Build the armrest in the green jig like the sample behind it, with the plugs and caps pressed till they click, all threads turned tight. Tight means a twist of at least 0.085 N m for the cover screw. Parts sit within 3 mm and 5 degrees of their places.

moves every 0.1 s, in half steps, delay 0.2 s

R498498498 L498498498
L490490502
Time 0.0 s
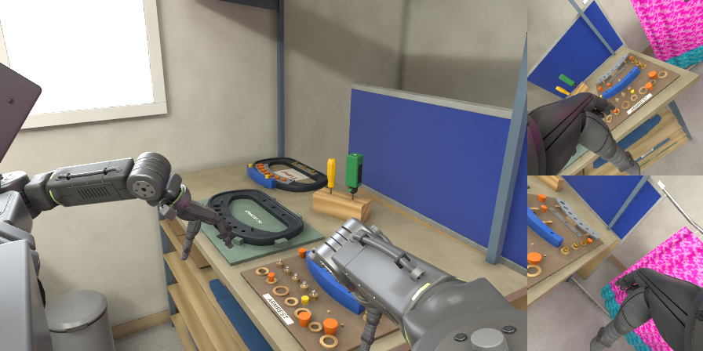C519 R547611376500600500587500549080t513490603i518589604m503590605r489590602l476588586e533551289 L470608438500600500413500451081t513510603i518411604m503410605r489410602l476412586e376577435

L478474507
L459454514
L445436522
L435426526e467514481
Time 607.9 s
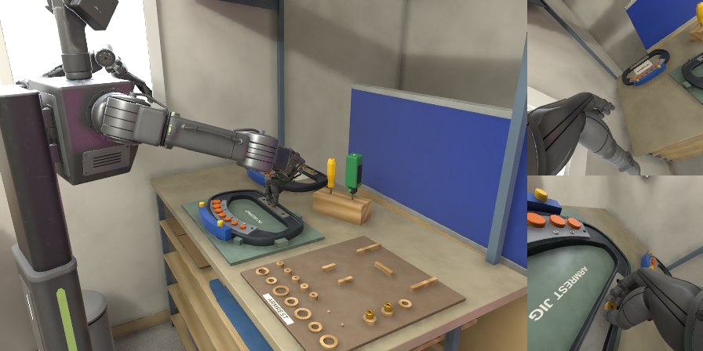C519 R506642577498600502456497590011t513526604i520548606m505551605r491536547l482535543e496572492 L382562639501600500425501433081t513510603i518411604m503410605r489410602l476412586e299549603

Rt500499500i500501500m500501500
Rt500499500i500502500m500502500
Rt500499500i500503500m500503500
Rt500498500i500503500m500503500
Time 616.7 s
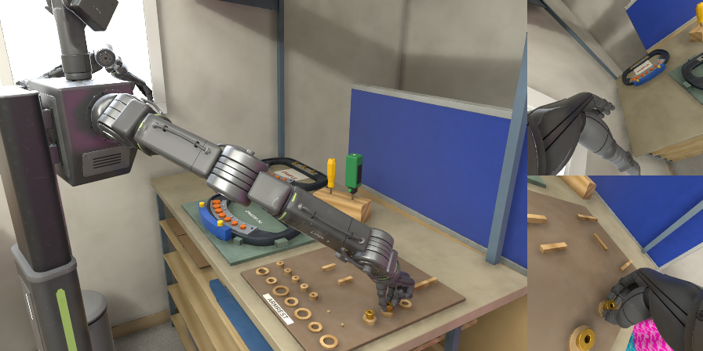C519 R567645441500600500575500567014t513525605i520552605m505552606r491534555l482533550e488566432 L383562639501600500425501433081t513510603i518411604m503410605r489410602l476412586e299549604

Rt501511497i499499499m500494499r500500499l500500499
Rm500495499r500500498l500500498
R498498500t501510497i499497499m500495498
Ri499495498m499494497r500500498l501500498
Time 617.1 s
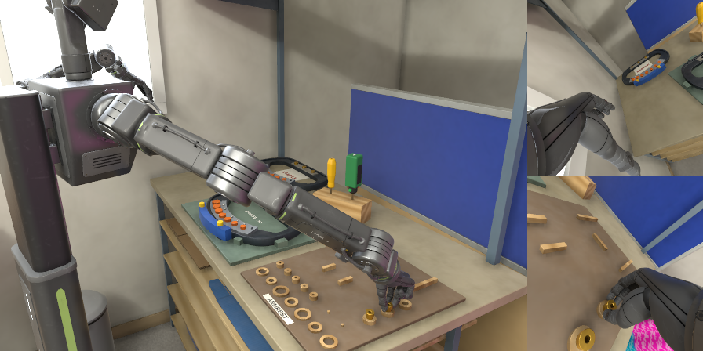C519 R567645441500600500575500567012t513527604i520552605m506551606r491534554l482533549e488566432 L383562639501600500425501433081t513510603i518411604m503410605r489410602l476412586e299549604

Rt500509497r500500498l501500498
Rt500510497r500500498
Rm500494498r500500498l500500498
hold
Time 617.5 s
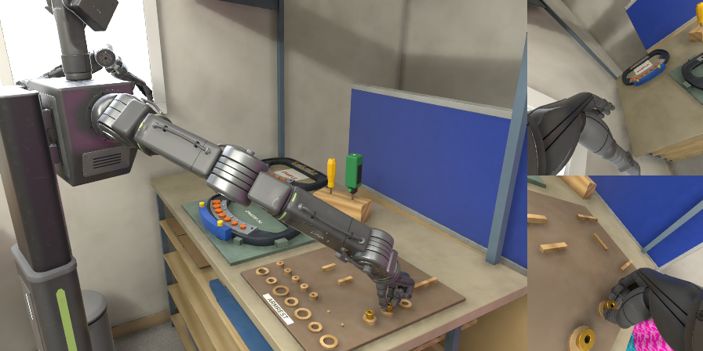C519 R567645441500600500575500567011t513527604i519551605m505551605r491534552l483533547e488566432 L383562639501600500425501433081t513510603i518411604m503410605r489410602l476412586e299549604

R498494500r500500498l500500498
R498472500
R498446506
R497424528500496500500r500501498l500501499
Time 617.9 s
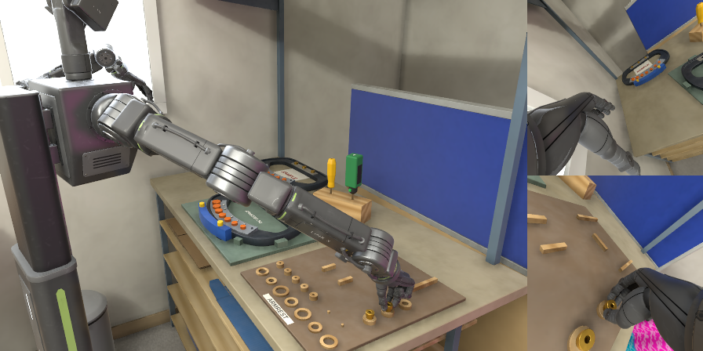C519 R567645441500600500575500567011t513527604i519551605m505551605r492534550l482533545e488565431 L383562639501600500425501433081t513510603i518411604m503410605r489410602l476412586e299549604

R494416556500492500500
R490428594500488500500
R489444622500484500500t500511497m500493497r500501499l500501499
R487460642500482500500t500513496i500495499r500501499
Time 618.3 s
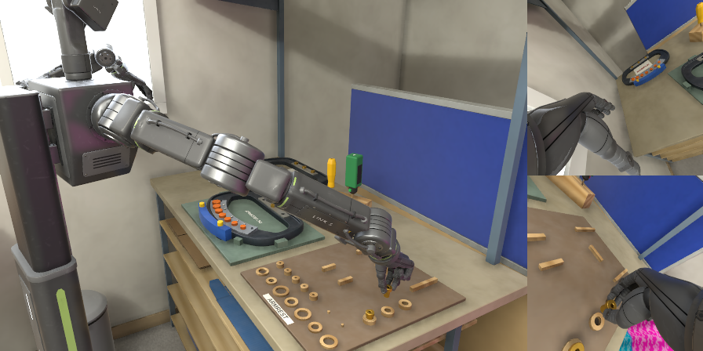C519 R567632449500600500572500569011t513527604i519551605m505551605r492535548l482534544e486557426 L383562639501600501425501433081t513510603i518411604m503410605r489410602l476412586e299549604

R486468652502480500500m500492497
R482472653502480500500r500501499
R480474653502480500500m500492496
R474478653500480500500
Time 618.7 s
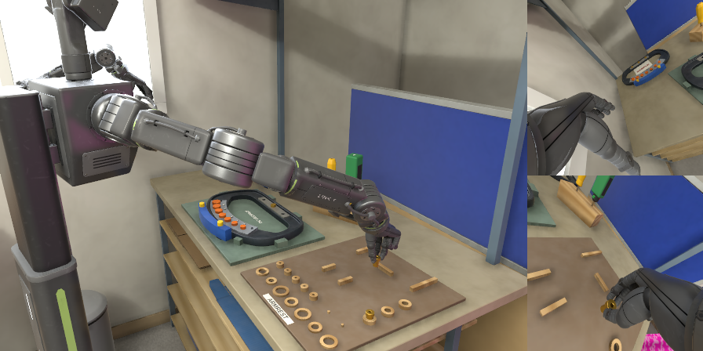C519 R565628472500600500565500576011t513527604i520551605m505551606r492536547l482535543e487556428 L383562639501600500425501433081t513510603i518411604m503410605r489410602l476412586e299549604

R470482653500480500500
R464484653502480500500
R460488651502480498500
R454490648502478498500
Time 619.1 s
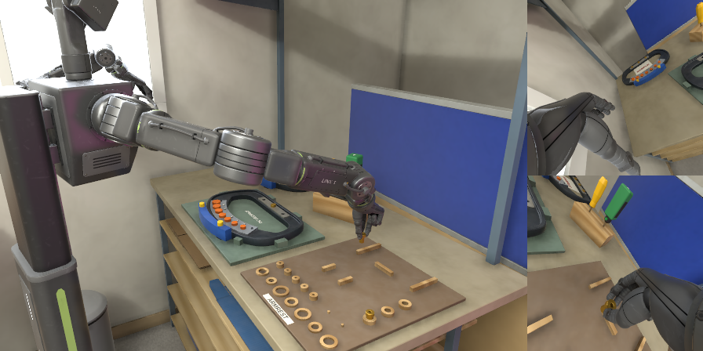C519 R561625496499600500556501583011t513527604i520551605m506550605r492536547l482535543e491557434 L383562639501600500425501433081t513510603i518411604m503410605r489410602l476412586e299549604

R450494648500478498500
R446496646500478500500
R440496646500480500500
R437498642502480500500e523508573
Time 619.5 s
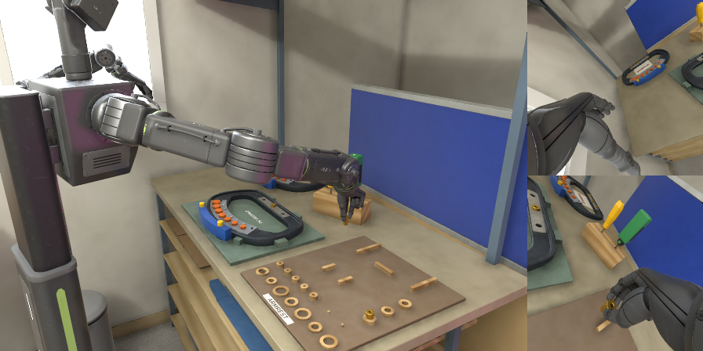C519 R553624519500600500546500589011t513527604i520551605m506550605r492536547l482535543e495560443 L383562639501600500425501433081t513510603i518411604m503410605r489410602l476412586e299549604

R431498639502480500500e521510577
R427500637502478500500e517510579
R421500635500478500500e515514585
R417504633500478500500e511514586
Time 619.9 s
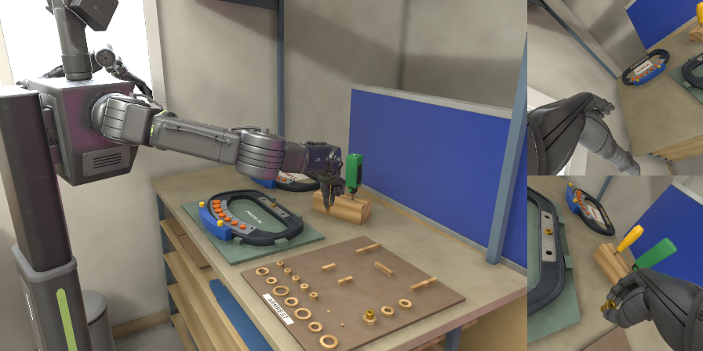C519 R543625541500600500536500593011t513527604i520551605m506550605r492536547l482535543e499562455 L383562639501600500425501433081t513510603i518411604m503410605r489410602l476412586e299549603

R413506629500480500500e509514590
R409508627496480502500
R405510625490480506500
R403514622484482507500
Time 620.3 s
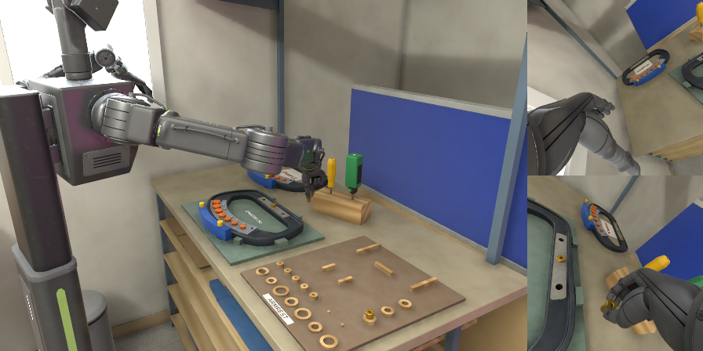C519 R530626561500600499526501597011t513527604i520551605m506550605r492536547l482535543e500564469 L383562639501600500425501433081t513510603i518411604m503410605r489410602l476412586e299549603

R399518620482482509500
R397520618480484509500e473508639
R396520614478484509500
R400522606478484509500
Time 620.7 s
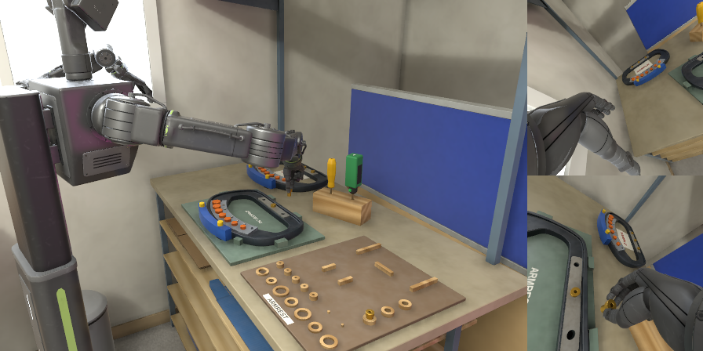C519 R517628577496599490517511598011t513527604i520551605m506550605r492536547l482535543e499566488 L382562639501600500425501433081t513510603i518411604m503410605r489410602l476412586e299549603

R406526597480484507500
R429536571484486507500
R454542546488490506500
R477534521492494504500
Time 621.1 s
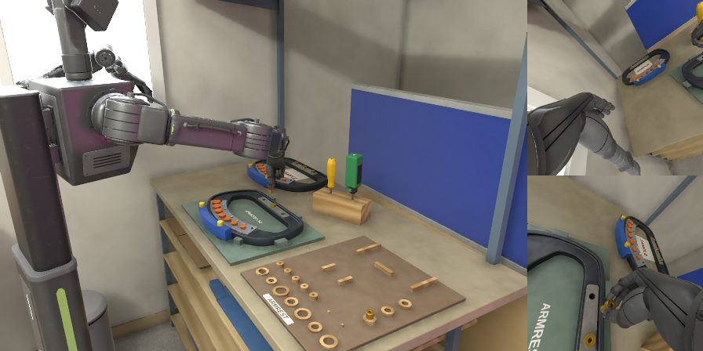C519 R502633593493597477508523597011t513527604i520551605m506550605r492536547l482535543e490568508 L382562639501600500425501433081t513510603i518411604m503410605r489410602l476412586e299549603

hold
hold
hold
hold
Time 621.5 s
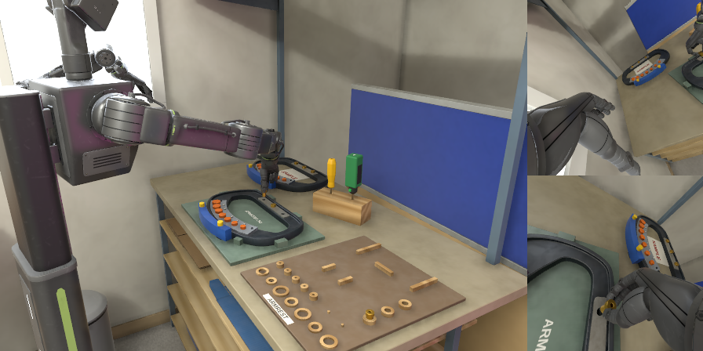C519 R499637595491596474505527596011t513527604i520551605m506550605r492536547l482535543e486570514 L382562639501600500425501433081t513510603i518411604m503410605r489410602l476412586e299549603

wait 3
R500498494
hold
hold
R500498496
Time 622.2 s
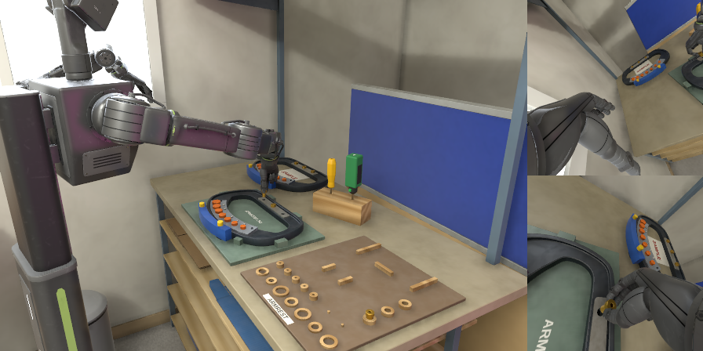C519 R499637595492596474505527596011t513527604i520551605m506550605r492536547l482535543e486570514 L382562639501600500425501433081t513510603i518411604m503410605r489410602l476412586e299549603

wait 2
R502504500502500498500
R502508500504500494500
R502510500
R500510500504500496500
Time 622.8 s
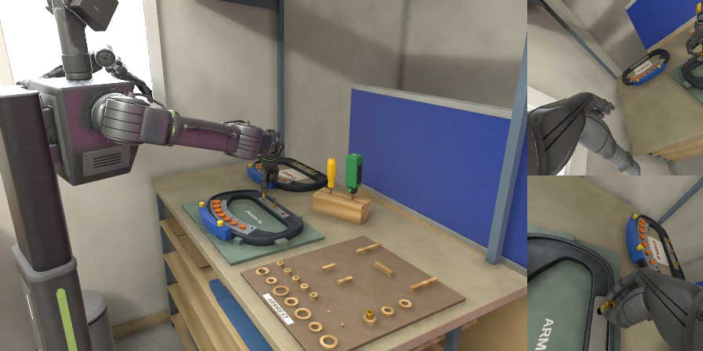C519 R500637595492596474505526596011t513527604i520551605m506550605r492536547l482535543e486570514 L382562639501600500425501433081t513510603i518411604m503410605r489410602l476412586e299549603

hold
R500502498
hold
hold
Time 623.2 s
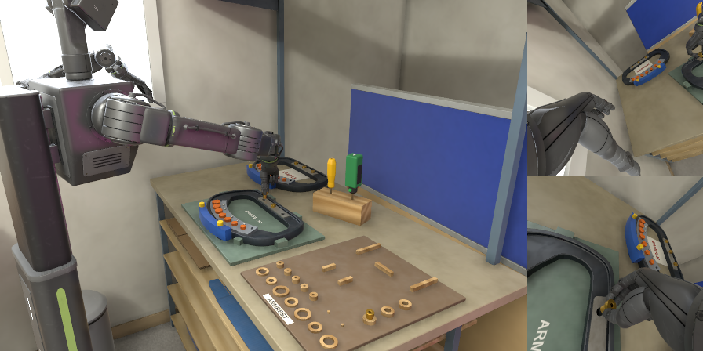C519 R500639596494597476506525597011t513527604i520551605m506550605r492536547l482535543e486571514 L382562639501600500425501433081t513510603i518411604m503410605r489410602l476412586e299549603

R500498496
R498496494
R496496490
R495498486
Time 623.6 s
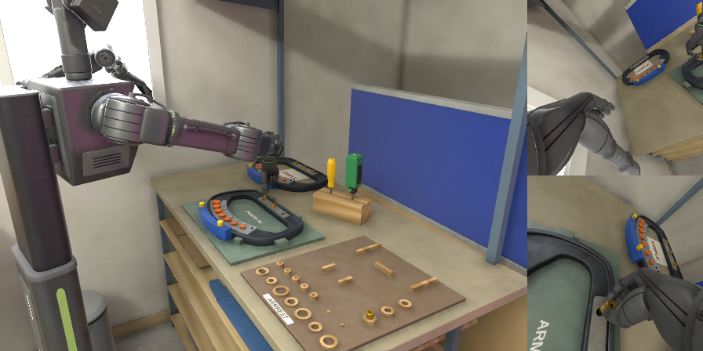C519 R500639596494597476506524597011t513527604i520551605m506550605r492536547l482535543e486571514 L382562639501600500425501433081t513510603i518411604m503410605r489410602l476412586e299549603

R497500486
hold
R498502496
R498500500
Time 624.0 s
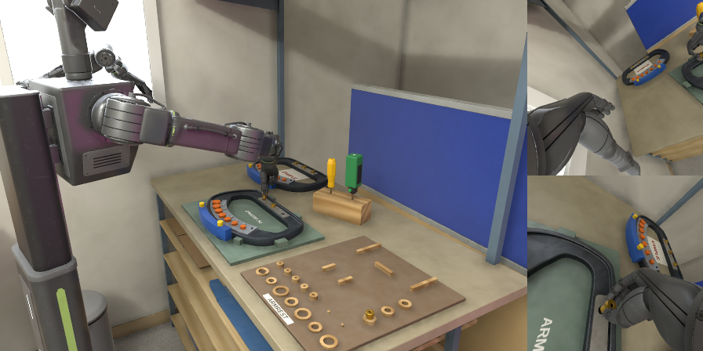C519 R500639594494597476506524597011t513527604i520551605m506550605r492536547l482535543e487571512 L382562639501600500425501433081t513510603i518411604m503410605r489410602l476412586e299549603

R500500502
R502500502
hold
R500500500t501512497i498495498m499491496
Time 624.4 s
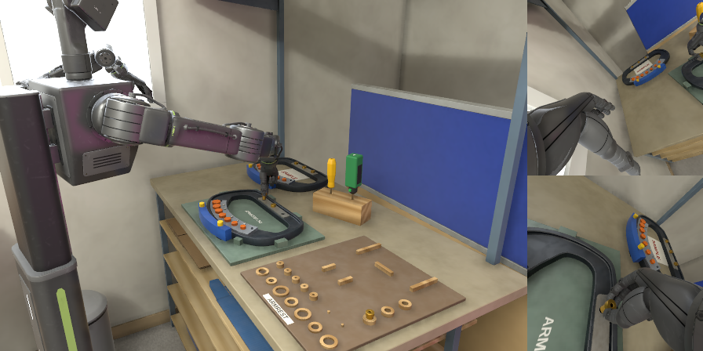C519 R499639595494597476506524597011t513527604i520551605m506550605r492536547l482535543e487571512 L382562639501600500425501433081t513510603i518411604m503410605r489410602l476412586e299549603

R500500498
R498502496
R496502492
R494500490t500514496m500493497
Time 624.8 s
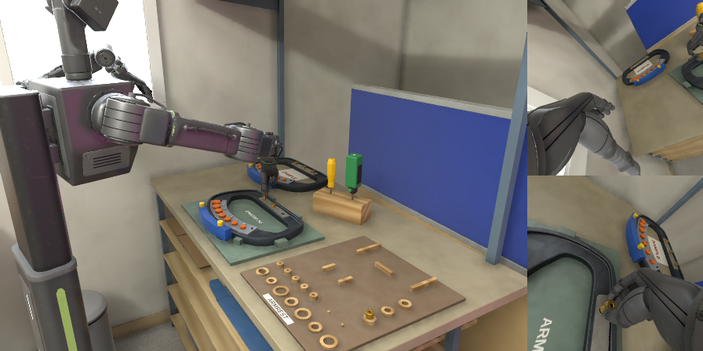C519 R500639595494597476506524597011t514526605i519550605m505549605r492536547l482535543e487571513 L382562639501600500425501433081t513510603i518411604m503410605r489410602l476412586e299549603

R496500490
hold
R498500496t498513495
hold
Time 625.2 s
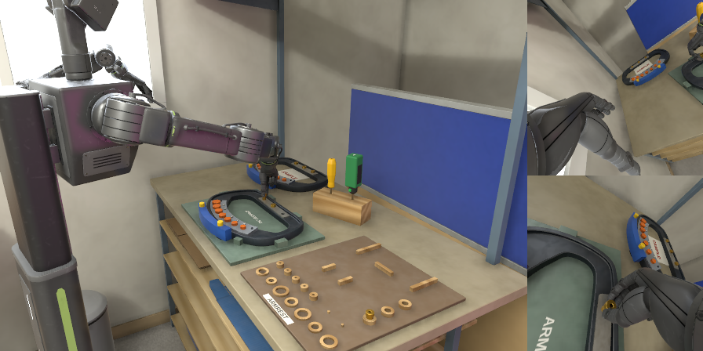C519 R499640594494597476506524597011t514527605i519551605m505549605r492536547l482535543e487572511 L382562639501600500425501433081t513510603i518411604m503410605r489410602l476412586e299549603

R498500500
R498500502
R500500504
R504500502
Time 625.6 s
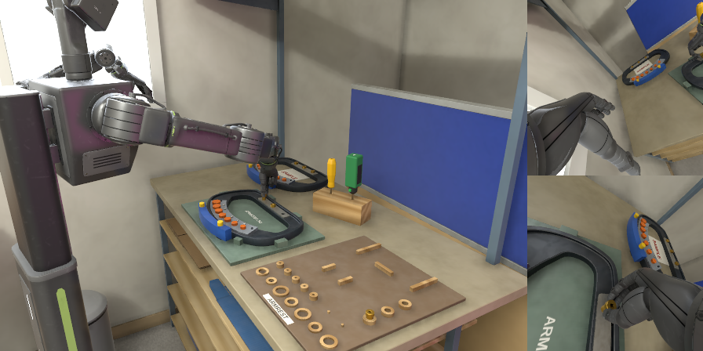C519 R499640594494597476506524597011t513527604i519551605m505549605r492536547l482535543e487572512 L382562639501600500425501433081t513510603i518411604m503410605r489410602l476412586e299549603

R502500500504500500500
R500500498508500498500
R498500494516500495500e517498473
R498500490522500493500
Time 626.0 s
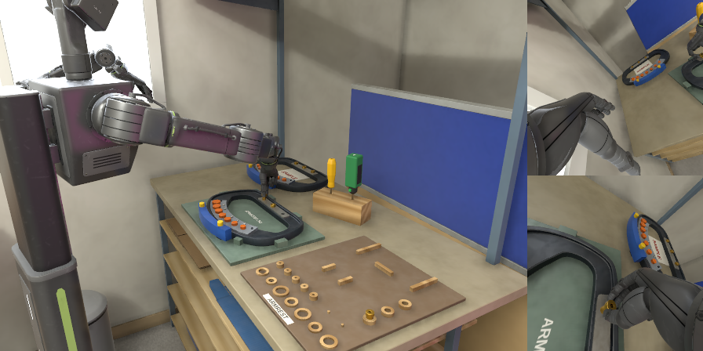C519 R499640595494597477506523597011t513526604i519551605m505549605r492536547l482535543e487572512 L382562639501600500425501433081t513510603i518411604m503410605r489410602l476412586e299549603

R499500486530500491500
R497502484532500489500
R495504484532500491500
R495504486526500493500
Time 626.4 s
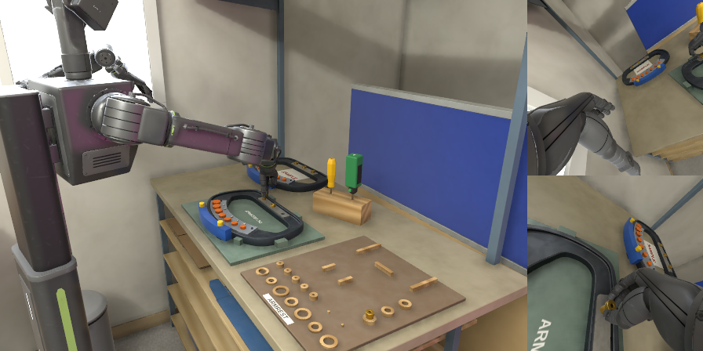C519 R499640594499600490507510599011t513526604i519551605m505549605r492536547l482535543e491572504 L382562639501600500425501433081t513510603i518411604m503410605r489410602l476412586e299549603

R496504490518498495500
hold
hold
R498498496502500500500
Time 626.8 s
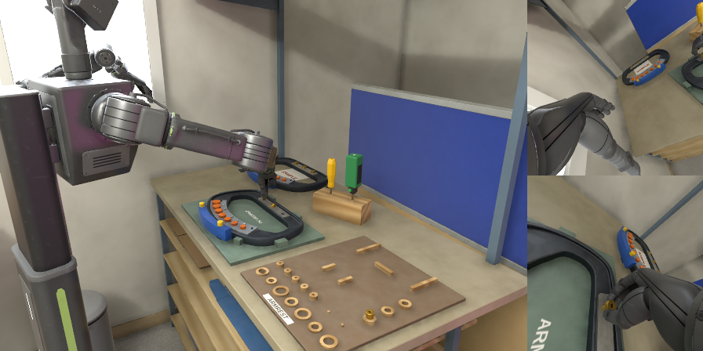C519 R499641593502600501507499600011t513526604i519551605m505549605r492536547l482535543e493574498 L382562639501600500425501433081t513510603i518411604m503410605r489410602l476412586e299549603

hold
hold
hold
Rt499510498i500497499m500494497
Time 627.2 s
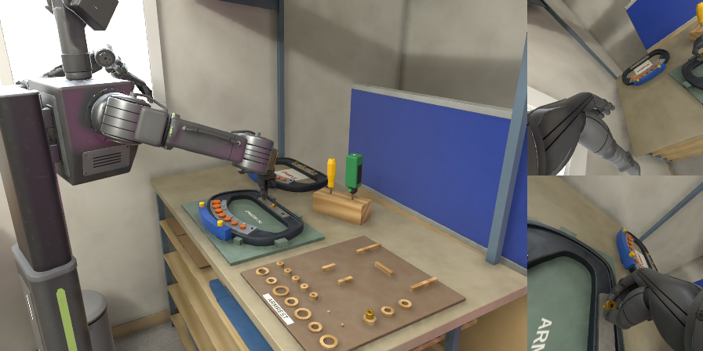C519 R499641593502600502506498600011t513526604i519551605m505549605r492536547l482535543e493574498 L382562639501600500425501433081t513510603i518411604m503410605r489410602l476412586e299549603

Rt500503499i500499500m500498499
Rt500499500i500501500m500501500
R500500498t500499500i500502500m500501500
Rt500498500i500502500m500502500
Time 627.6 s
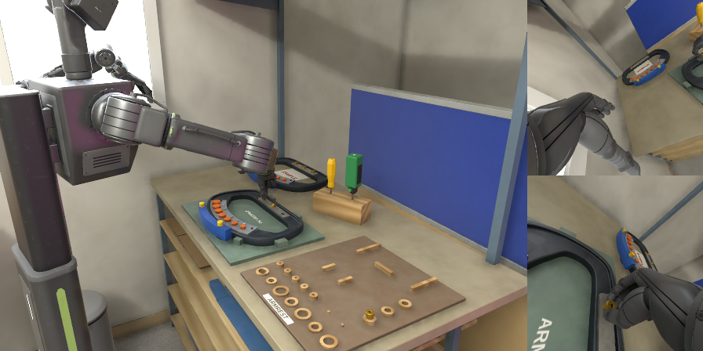C519 R499641593502600502506498600012t513526605i520551605m505550605r492536547l482535543e493574498 L382562639501600500425501433081t513510603i518411604m503410605r489410602l476412586e299549603

Rt500498500i500503500m500502500
Rt500496500i500505500m500506500r500499501l500500501
Rm500506500r500500503l500499503
Rr500499504
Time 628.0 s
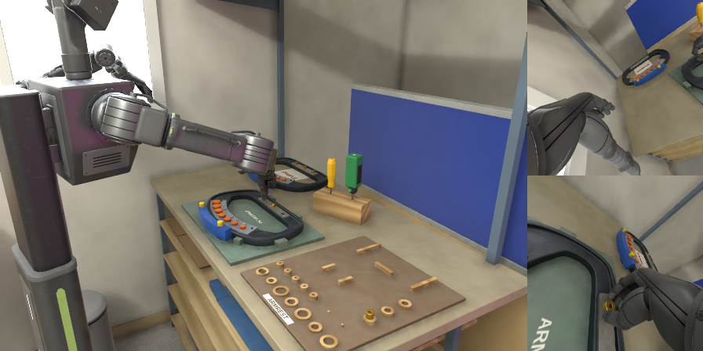C519 R499641593502600502506498600017t513523605i520554605m505552605r492536547l482535543e493574498 L382562639501600500425501433081t513510603i518411604m503410605r489410602l476412586e299549603

Rr500497504l501499504
Rr500498504l500500503
Rr500499504
R500496496
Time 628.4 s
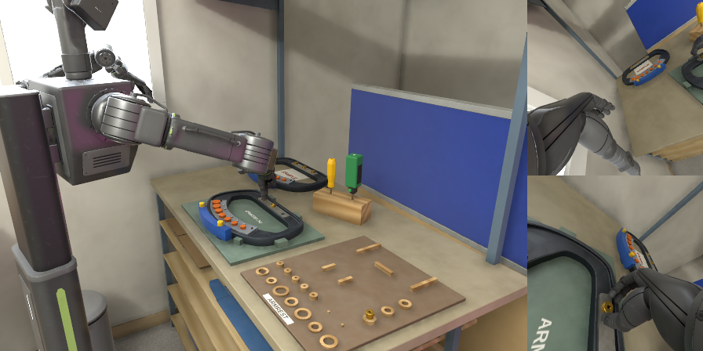C519 R499641593502600502506498600024t513520605i520558605m505558605r492534552l482534547e493574498 L382562639501600500425501433081t513510603i518411604m503410605r489410602l476412586e299549603

R500486496r500500502l500500501
R500472496l501499502
R500458498
R498452498
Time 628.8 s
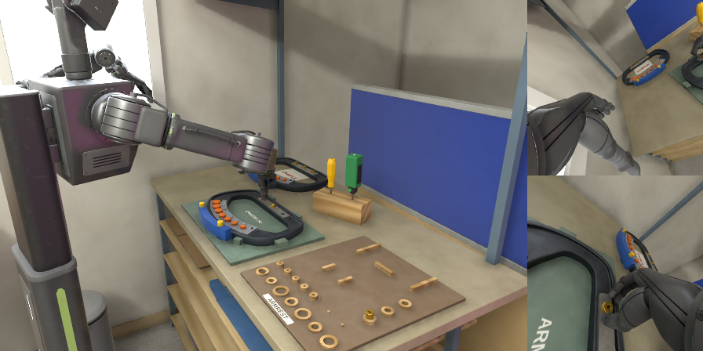C519 R499640593502600502506497600025t513520605i520558605m505558605r492534555l482534549e493574497 L382562639501600500425501433081t513510603i518411604m503410605r489410602l476412586e299549603

R500462496
hold
hold
hold
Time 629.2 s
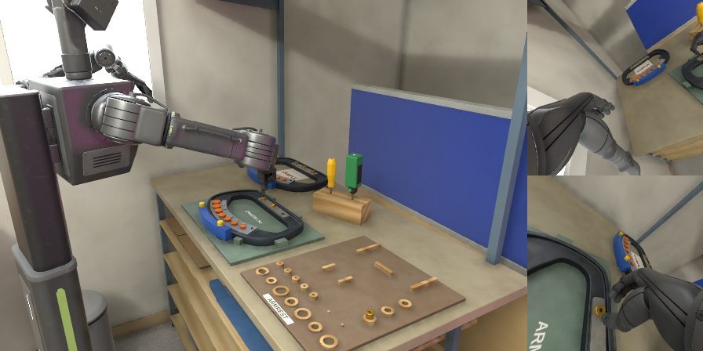C519 R499634593502600502506498600025t513520605i520558605m505558605r492534555l482533550e495571496 L382562639501600500425501433081t513510603i518411604m503410605r489410602l476412586e299549603

R498498498
hold
R502498496t500497500i500503501m500503500
R519496481500502500500
R541494464i500503500
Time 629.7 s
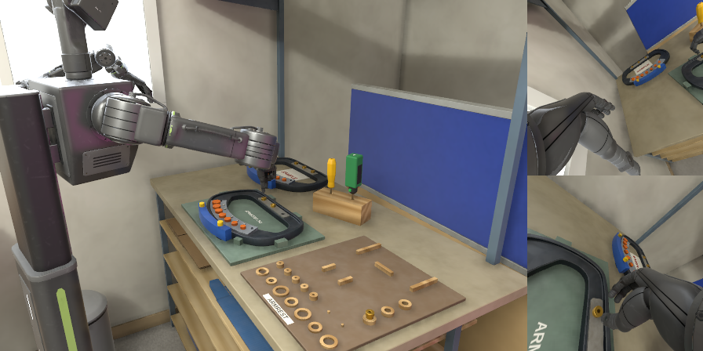C519 R499634593502600502506498600025t513520605i520558605m505558605r492534555l482533550e495571496 L382562639501600500425501433081t513510603i518411604m503410605r489410602l476412586e299549603

R568490439500506502500e520484455
R589486421500506502500
R604484408498508502500
R612482402498508502500
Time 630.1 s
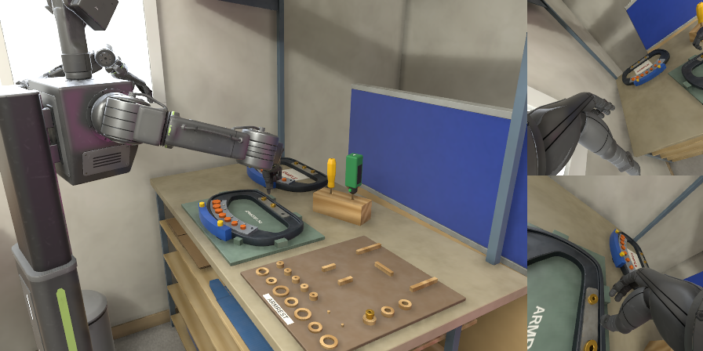C519 R507633586502600502508498600030t513518605i520561605m505561605r492534555l482533550e497569490 L382562639501600500425501433081t513510603i518411604m503410605r489410602l476412586e299549603

R612482396498510502500
R612484392498510502500
R608484388498510502500
R604486384498508502500
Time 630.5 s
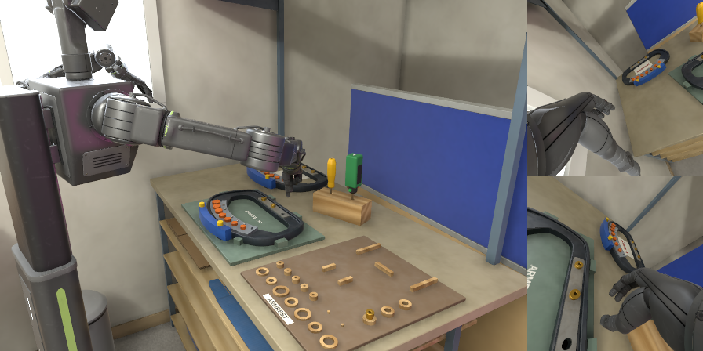C519 R524630571501600501513499599031t513518605i520561605m505561605r492534555l482533550e499567479 L382562639501600500425501433081t513510603i518411604m503410605r489410602l476412586e299549603

R599488380498508502500e500490436
R593490375500510500500e500488436
R587492371500510500500
R581494367500510500500
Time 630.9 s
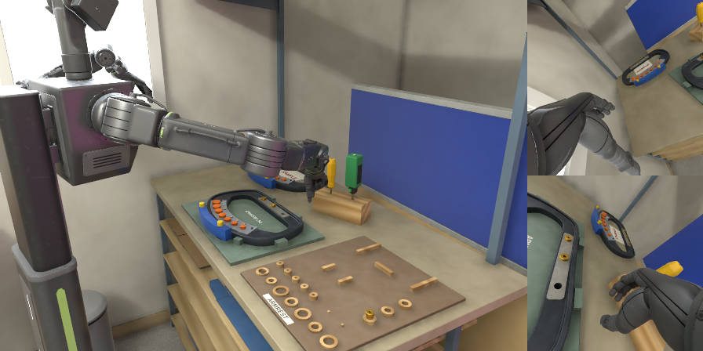C519 R542628551500600500518500598031t513518605i520561605m505561605r492534555l482533550e500566469 L383562639501600500425501433081t513510603i518411604m503410605r489410602l476412586e299549603

R575496363500510500500
R567496360500510500500
R561498356500510500500
R554498354498510500500
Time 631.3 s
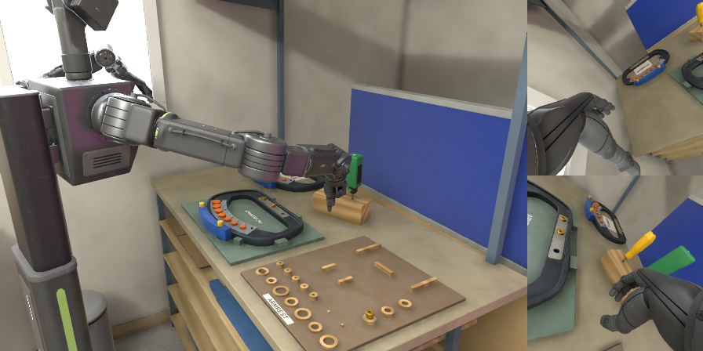C519 R552628533500600501523500597031t513518605i520561605m505561605r492534555l482533550e499565458 L383562639501600500425501433081t513510603i518411604m503410605r489410602l476412586e299549603

R546500352498510498500
R538500349498510500500e480486437
R530502349500510500500e478482437
R522502347500510500500
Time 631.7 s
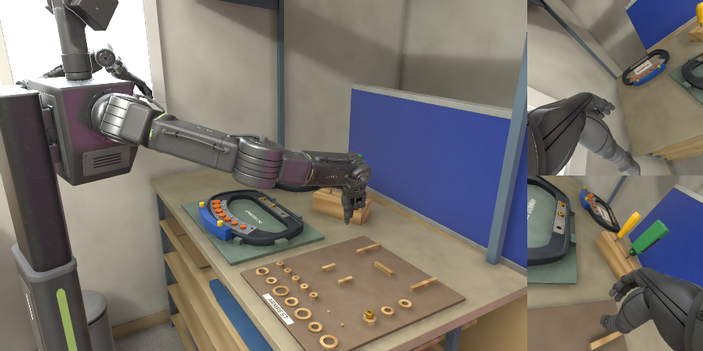C519 R561628507500600500529500596031t513518605i520561605m505561605r492534555l482533550e496565448 L383562639501600500425501433081t513510603i518411604m503410605r489410602l476412586e299549603

R514502346500510500500
R508504344500510500500
R500502346500510500500
R494504346500510500500
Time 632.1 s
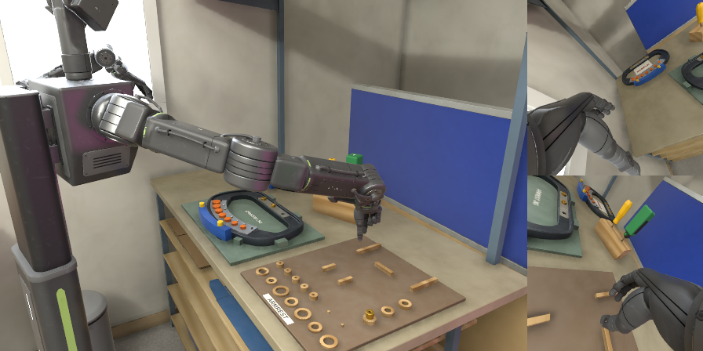C519 R564629484500600501534500594031t513518605i520561605m505561605r492534555l482533550e493562438 L383562639501600500425501433081t513510603i518411604m503410605r489410602l476412586e299549603

R486504345500508500500
R482504345498508500500
R476504347498508500500
R474504349498508500500
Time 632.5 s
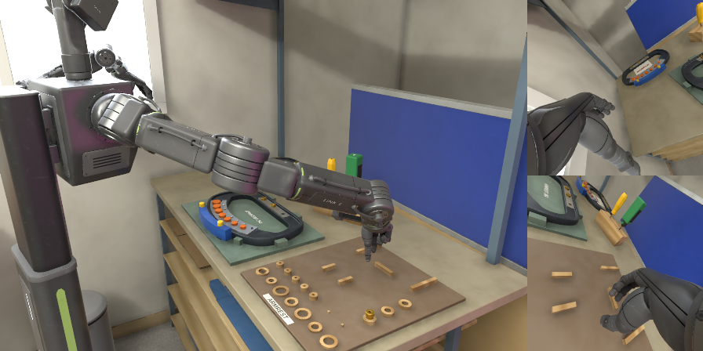C519 R562630460500600501538500592031t513518605i520561605m505561605r492534555l482533550e488560430 L383562639501600500425501433081t513510603i518411604m503410605r489410602l476412586e299549604

R473506355500508500500
R475510367500508500500
R480522397
R486532433498506500500
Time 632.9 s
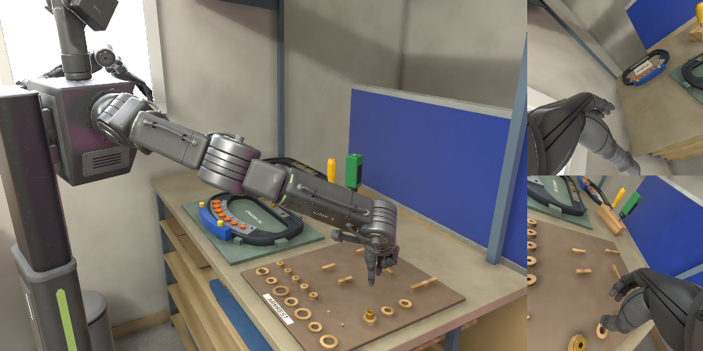C519 R559631440500600501542499591031t513518605i520561605m505561605r492534555l482533550e484558424 L383562639501600500425501433081t513510603i518411604m503410605r489410602l476412586e299549604

R491530466
hold
hold
hold
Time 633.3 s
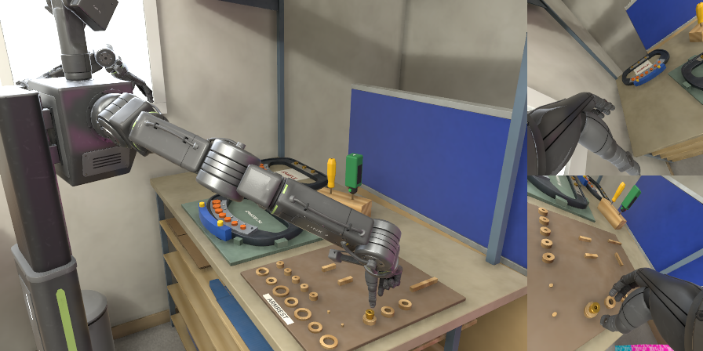C519 R557635432500600500544500590031t513518605i520561605m505561605r492534555l482533550e484561425 L383562639501600500425501433081t513510603i518411604m503410605r489410602l476412586e299549604

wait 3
R498498502
hold
R496498502
hold
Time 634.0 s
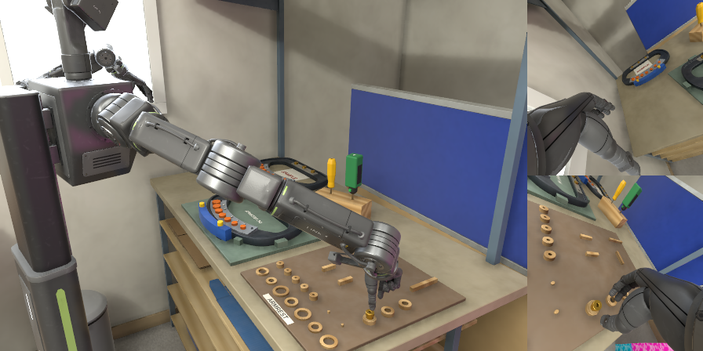C519 R557635432500600500544500590031t513518605i520561605m505561605r492534555l482533550e484561425 L383562639501600500425501433081t513510603i518411604m503410605r489410602l476412586e299549604

hold
R498498500
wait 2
R496514506
R492532512
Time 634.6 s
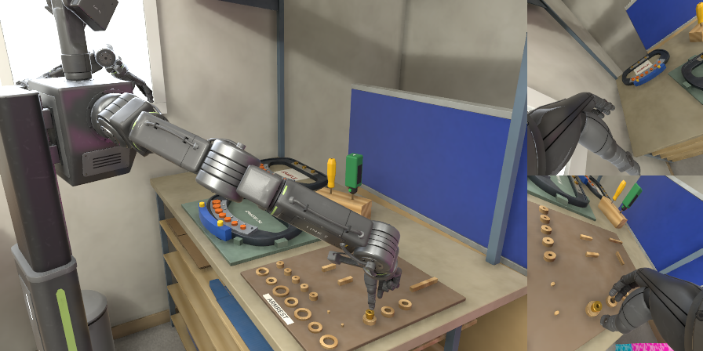C519 R557635432500600500544500590031t513518605i520561605m505561605r492534555l482533550e484561425 L383562639501600500425501433081t513510603i518411604m503410605r489410602l476412586e299549604

R491542514
R492542510
R494536506
R494532504
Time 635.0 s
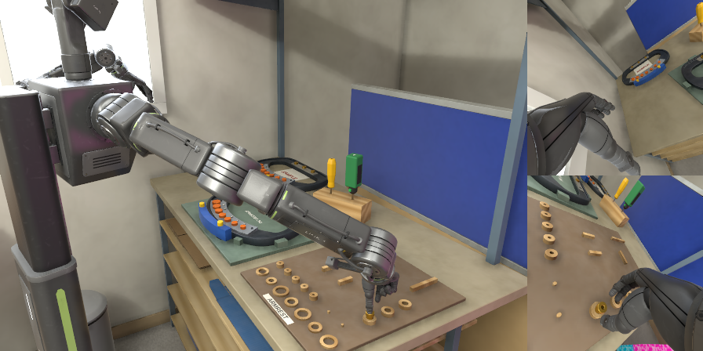C519 R556642434500600500544500590031t513518605i520561605m505561605r492534555l482533550e485564427 L383562639501600500425501433081t513510603i518411604m503410605r489410602l476412586e299549604

R496522502
hold
hold
hold
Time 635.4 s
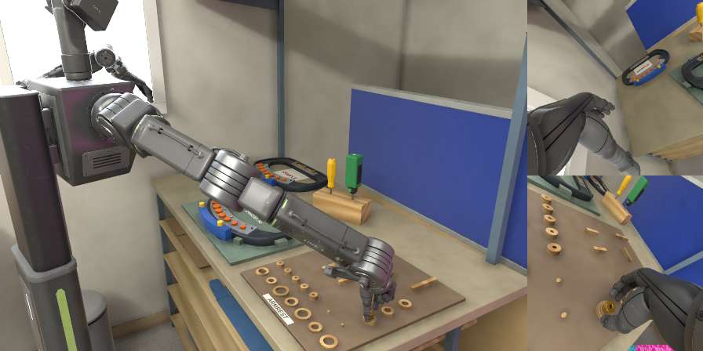C519 R556645434500600500544500590031t513518605i520561605m505561605r492534555l482533550e485567428 L383562639501600500425501433081t513510603i518411604m503410605r489410602l476412586e299549604

hold
Rt500504500i500498500m500497500
Rt500506500i500496500m500495500
Rt500506500m500495500
Rt500505500i500496500m500495500
Rt500505500i500496500m500495500
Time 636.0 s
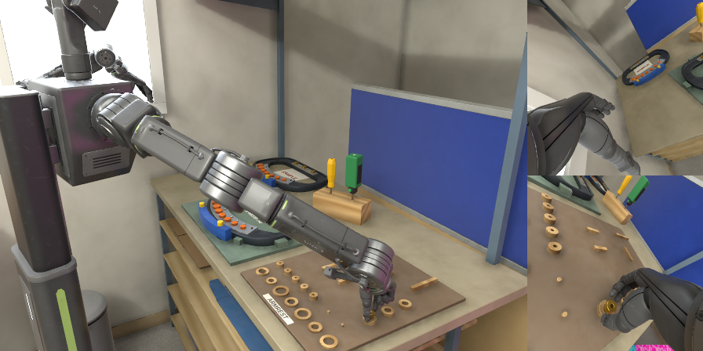C519 R556645434500600500544500590022t513522605i520558605m505557605r492534555l482533550e485567429 L383562639501600500425501433081t513510603i518411604m503410605r489410602l476412586e299549604

Rt500504500i500496500m500495500
Rt500505500i500496500m500495500
Rt500500499i500496501m500499500
Ri500496500
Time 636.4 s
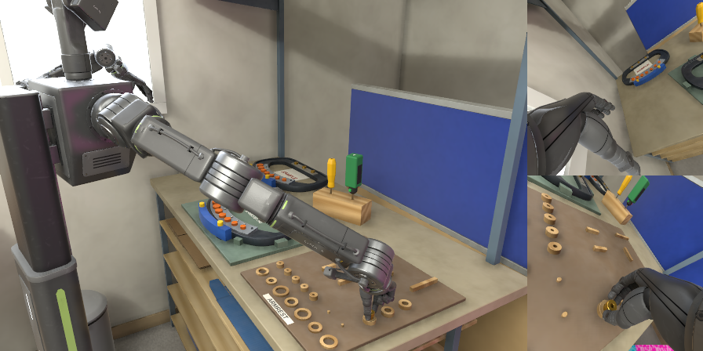C519 R556645434500600500544500590015t513526605i520554605m505553606r492534555l482533550e485567428 L383562639501600500425501433081t513510603i518411604m503410605r489410602l476412586e299549604

Rt500500499i500495500m500500499
Ri500493499
Rt500503499i500498499m500498499
Rt501508498i499498499m500496499r500500499l500500499
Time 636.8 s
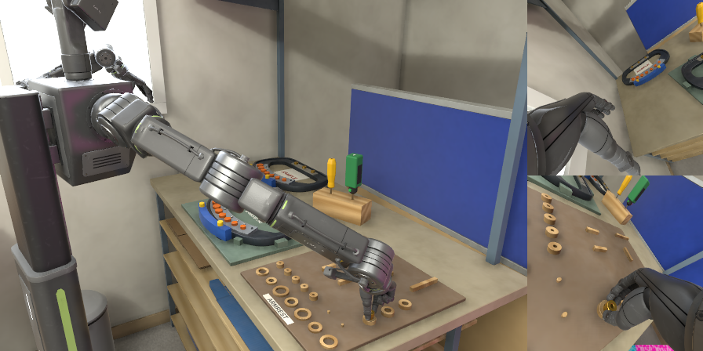C519 R556645434500600500544500590014t513524604i520549606m505552605r492534555l482533550e485567429 L383562639501600500425501433081t513510603i518411604m503410605r489410602l476412586e299549604

Rt501509498m500495499r500500497l500500498
Rt501509498i499497499
Ri499496498m500495498l501500498
Rr500500498l501500498
